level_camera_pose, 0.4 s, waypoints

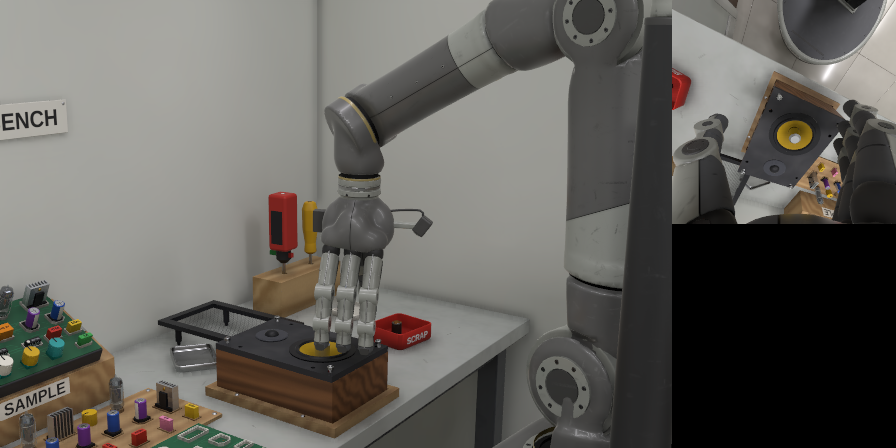R 32 410 1188, -1 100 1, -22 0 -97, 152, tips 0 -90 176, 30 87 179, 0 87 179, -30 88 178. Base. Camera 1341, 0 23 97, 100 -1 0
R508603547499600501478500403152t500500500i500500500m500500500r500500500 B500500500

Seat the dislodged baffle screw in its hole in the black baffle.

R516601547500600500495500400152t500499500r500499500
